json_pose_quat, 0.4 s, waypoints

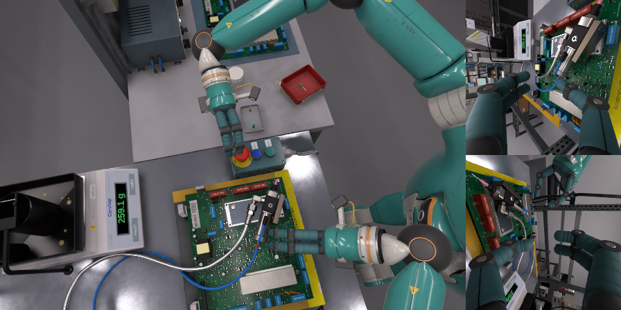R 542 -231 196, -4 95 -31, -2 31 95, 30, tips 0 -24 130, 12 23 131, -12 23 131. L 478 -55 147, 78 -26 -56, -58 2 -82, 42, tips 0 30 146, 12 -29 147, -12 -30 147. Camera 571 -29 737, -4 -35 -93, -98 19 -3
{"right": {"position": [0.542, -0.231, 0.196], "rotation": [0.010, 0.022, -0.808, -0.588], "gripper": 0.030, "thumb": [0.000, -0.024, 0.130], "index": [0.012, 0.023, 0.131], "middle": [-0.012, 0.023, 0.131]}, "left": {"position": [0.478, -0.055, 0.147], "rotation": [0.242, -0.575, 0.671, -0.400], "gripper": 0.042, "thumb": [0.000, 0.030, 0.146], "index": [0.012, -0.029, 0.147], "middle": [-0.012, -0.030, 0.147]}}

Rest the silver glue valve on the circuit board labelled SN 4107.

{"done": true}
